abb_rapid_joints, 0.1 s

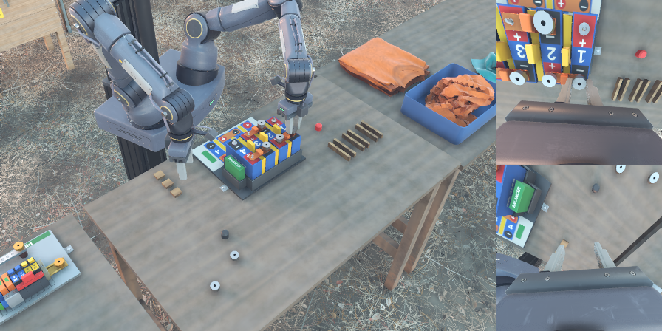R joints 11 7 -8 109 -21 59 -29, 371 -366 216, 1 0 -100, 34 -94 0, 57. L joints 1 62 48 74 -60 80 -144, 535 3 152, 0 0 -100, 35 94 0, 26. Torso joints 585. Base. Camera 992 -1107 1213, -34 60 -72, 87 49 0
T_ROB_R: MoveAbsJ [10.9,6.9,-8.1,108.6,-20.7,59.0,-28.8], vmax, fine, tool0;
T_ROB_R: g_MoveTo 56.9;
T_ROB_L: MoveAbsJ [0.5,62.3,47.6,74.1,-59.5,79.6,-144.3], vmax, fine, tool0;
T_ROB_L: g_MoveTo 25.8;
Set_torso [584.7];
Set_base [0.0,0.0,0.0];

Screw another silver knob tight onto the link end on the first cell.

T_ROB_R: MoveAbsJ [10.9,7.0,-8.1,108.5,-20.7,59.0,-28.7], vmax, fine, tool0;
T_ROB_L: MoveAbsJ [0.5,62.2,47.6,74.3,-59.6,79.5,-144.5], vmax, fine, tool0;
T_ROB_L: g_MoveTo 40.8;
Set_base [-0.1,0.0,0.0];
